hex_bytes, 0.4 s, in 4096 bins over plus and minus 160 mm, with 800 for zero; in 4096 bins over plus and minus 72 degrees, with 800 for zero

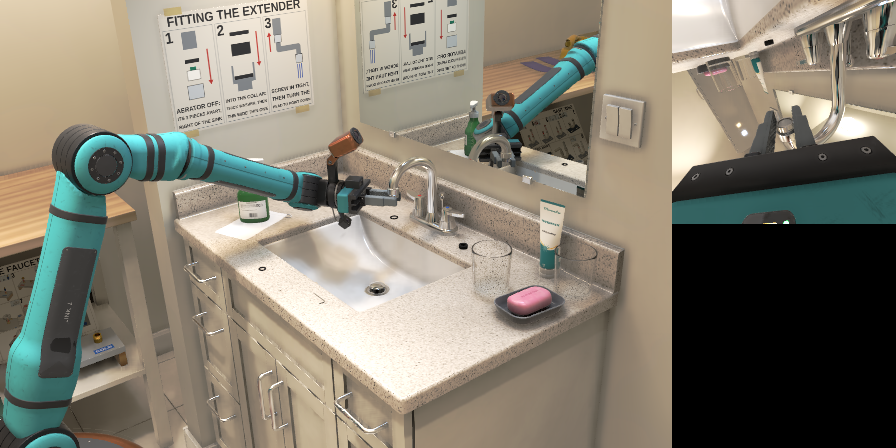R 97 630 1541, 94 0 -35, 35 -1 94, 23. Base. Camera 733, -2 41 91, 100 6 0

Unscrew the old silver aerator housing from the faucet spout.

8247F27F3A3B802800FFF8017FF7FE
